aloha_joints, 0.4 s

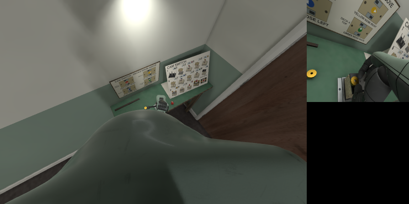R joints 25 -8 102 6 -56 -9, 500 -158 72, 3 -1 -100, 95 -30 3, 6, tips 18 37 129, 25 71 129, 8 54 85, -13 51 76. Torso joints 805. Camera 91 -14 965, 44 -10 -89, -22 -98 0
[0.440, -0.143, 1.785, 0.099, -0.975, -0.159, 0.05, 0.018, 0.037, 0.129, 0.025, 0.071, 0.129, 0.008, 0.054, 0.085, -0.013, 0.051, 0.076, 0.805]

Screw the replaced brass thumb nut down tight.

[0.436, -0.144, 1.784, 0.095, -0.974, -0.149, 0.11, 0.023, 0.034, 0.128, 0.024, 0.078, 0.130, 0.008, 0.054, 0.084, -0.013, 0.051, 0.076, 0.805]
